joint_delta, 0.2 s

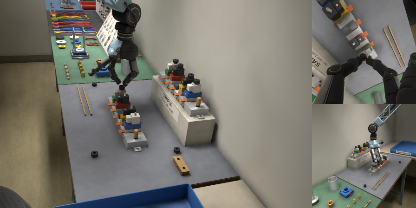R joints 53 42 40 106 -35 46 -116, 649 -248 141, -1 3 -100, -51 86 3, 8, tips 0 -17 176, 30 125 157, 0 15 178, -30 125 157. Torso joints 530. Camera -73 -1199 681, 62 63 -47, 74 -66 9

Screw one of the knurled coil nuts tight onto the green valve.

R531524553497443529290501t500500500i500500501m500501500r500499500
